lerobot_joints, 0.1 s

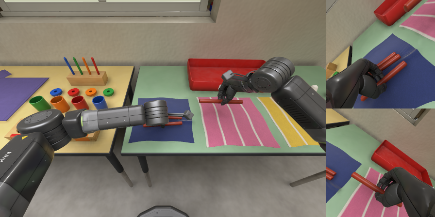R joints 64 51 -43 109 53 -84 45, 546 -249 123, 0 10 -99, 100 0 0, 13, tips 15 34 124, 20 62 125, 3 62 125, -13 61 121, -27 60 109. L joints 78 20 -85 105 36 -88 81, 502 2 16, 0 0 -100, -100 4 0, 13, tips 16 -34 124, 21 -62 125, 4 -61 125, -13 -59 121, -27 -58 110. Torso joints 207. Base. Head 0 40. Camera 141 -1 512, 68 0 -74, 0 -100 0
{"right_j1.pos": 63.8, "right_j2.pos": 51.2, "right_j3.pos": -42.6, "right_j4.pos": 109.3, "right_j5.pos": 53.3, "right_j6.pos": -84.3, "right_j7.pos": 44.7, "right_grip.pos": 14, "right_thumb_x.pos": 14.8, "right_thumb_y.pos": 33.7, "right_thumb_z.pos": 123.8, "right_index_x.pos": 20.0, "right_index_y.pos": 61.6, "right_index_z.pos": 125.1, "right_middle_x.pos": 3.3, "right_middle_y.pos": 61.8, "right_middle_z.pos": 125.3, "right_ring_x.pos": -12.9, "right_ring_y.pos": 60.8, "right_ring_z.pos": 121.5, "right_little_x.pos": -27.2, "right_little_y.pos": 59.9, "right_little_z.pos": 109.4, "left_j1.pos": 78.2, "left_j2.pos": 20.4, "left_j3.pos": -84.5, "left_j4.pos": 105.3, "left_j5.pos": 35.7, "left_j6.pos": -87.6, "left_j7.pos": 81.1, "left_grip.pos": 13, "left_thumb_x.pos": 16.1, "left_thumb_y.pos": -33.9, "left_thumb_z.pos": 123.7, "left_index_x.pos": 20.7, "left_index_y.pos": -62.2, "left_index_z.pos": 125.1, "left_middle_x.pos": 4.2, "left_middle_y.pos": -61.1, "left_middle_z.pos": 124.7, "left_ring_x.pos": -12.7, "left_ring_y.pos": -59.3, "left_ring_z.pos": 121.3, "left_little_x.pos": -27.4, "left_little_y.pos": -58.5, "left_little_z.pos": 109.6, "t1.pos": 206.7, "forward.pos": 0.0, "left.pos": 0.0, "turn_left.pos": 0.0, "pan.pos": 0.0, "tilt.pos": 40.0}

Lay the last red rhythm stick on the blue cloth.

{"right_j1.pos": 63.8, "right_j2.pos": 51.2, "right_j3.pos": -42.6, "right_j4.pos": 109.3, "right_j5.pos": 53.3, "right_j6.pos": -84.3, "right_j7.pos": 44.7, "right_grip.pos": 1, "right_thumb_x.pos": 15.1, "right_thumb_y.pos": 50.6, "right_thumb_z.pos": 117.9, "right_index_x.pos": 19.9, "right_index_y.pos": 49.4, "right_index_z.pos": 121.0, "right_middle_x.pos": 3.5, "right_middle_y.pos": 59.1, "right_middle_z.pos": 124.4, "right_ring_x.pos": -12.3, "right_ring_y.pos": 57.7, "right_ring_z.pos": 120.7, "right_little_x.pos": -27.1, "right_little_y.pos": 59.9, "right_little_z.pos": 109.4, "left_j1.pos": 78.2, "left_j2.pos": 20.4, "left_j3.pos": -84.5, "left_j4.pos": 105.3, "left_j5.pos": 35.7, "left_j6.pos": -87.7, "left_j7.pos": 81.1, "left_grip.pos": 0, "left_thumb_x.pos": 16.1, "left_thumb_y.pos": -39.5, "left_thumb_z.pos": 122.2, "left_index_x.pos": 20.6, "left_index_y.pos": -58.8, "left_index_z.pos": 124.1, "left_middle_x.pos": 4.3, "left_middle_y.pos": -59.6, "left_middle_z.pos": 124.3, "left_ring_x.pos": -12.2, "left_ring_y.pos": -58.9, "left_ring_z.pos": 121.3, "left_little_x.pos": -27.3, "left_little_y.pos": -58.4, "left_little_z.pos": 109.6, "t1.pos": 206.7, "forward.pos": 0.0, "left.pos": 0.0, "turn_left.pos": 0.0, "pan.pos": 0.1, "tilt.pos": 40.0}
